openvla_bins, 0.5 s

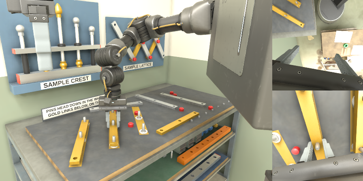R -97 143 851, -1 95 30, -99 2 -13, 30. L -170 -60 373, -1 95 30, 41 28 -87, 110. Camera 433, 1 -95 -30

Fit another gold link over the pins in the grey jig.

128 129 128 128 128 128 104 128 128 128 128 128 128 255
